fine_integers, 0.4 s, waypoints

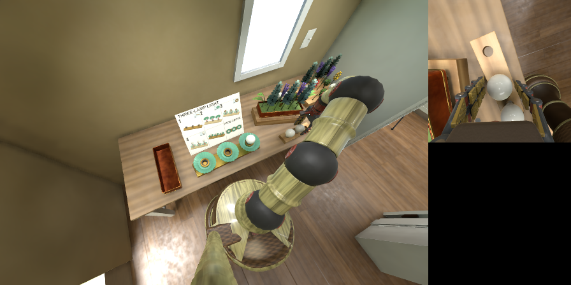R 458 -529 78, 1 -1 -100, -100 9 -1, 71. Base. Camera 40 170 902, 46 -10 -88, -21 -98 0
45828,-52903,7836,-21212,23143,-149,7088,0,0,0

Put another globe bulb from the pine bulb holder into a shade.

45865,-52879,7855,-21212,23145,-133,5288,-4,-1,0
